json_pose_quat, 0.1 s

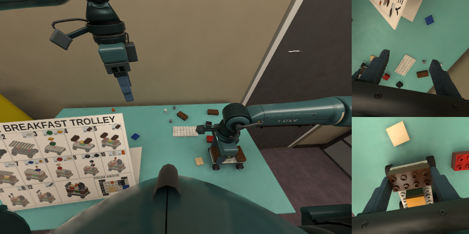R 327 -180 61, 0 0 -100, 100 -1 0, 63. L 410 118 316, 0 0 -100, 96 29 0, 68. Base. Head -3 46. Camera 110 -4 502, 70 -4 -72, -5 -100 0
{"right": {"position": [0.327, -0.180, 0.061], "rotation": [0.002, -0.712, -0.703, 0.001], "gripper": 0.063}, "left": {"position": [0.410, 0.118, 0.316], "rotation": [0.000, -0.596, -0.803, 0.000], "gripper": 0.068}, "base": [0.000, 0.000, 0.000], "head": [-0.053, 0.798]}

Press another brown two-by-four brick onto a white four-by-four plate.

{"right": {"position": [0.327, -0.180, 0.053], "gripper": 0.053}}
